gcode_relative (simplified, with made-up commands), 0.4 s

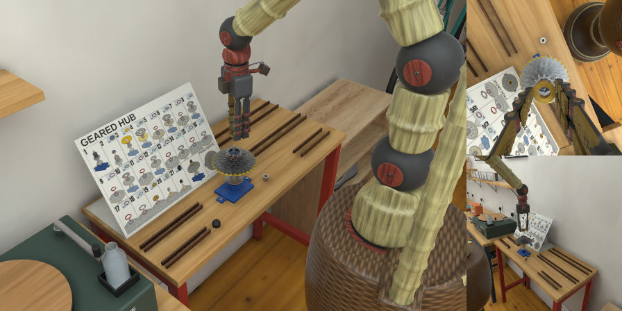R 474 -138 227, -1 -1 -100, -77 64 0, 38. Base. Camera 55 821 919, 33 -73 -60, -91 -41 -1

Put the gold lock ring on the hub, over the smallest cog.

G91 G1 X5.6 Y7.6 Z-28.6 A0.1 B0.1 C3.6 S27.1
